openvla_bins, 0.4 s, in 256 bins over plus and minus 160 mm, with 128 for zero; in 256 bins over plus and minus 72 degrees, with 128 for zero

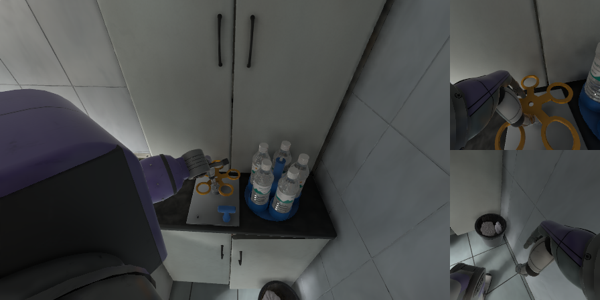R 247 735 431, -28 70 66, 80 -21 56, 25, tips 15 19 125, 15 75 126, 7 44 74, -10 40 66. L -48 105 720, 24 70 67, 25 63 -74, 25, tips 15 -18 124, 15 -72 126, 7 -44 64, -10 -42 57. Base. Head 40 40. Camera 1445, 0 -77 -64

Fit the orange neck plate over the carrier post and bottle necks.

128 128 128 128 128 128 67 128 128 128 128 128 128 128 128 128 128 128 128 132 70 79 129 132 129 26 128 125 128 128 130 128 128 127 127 128 127 128 128 128 128 128 128
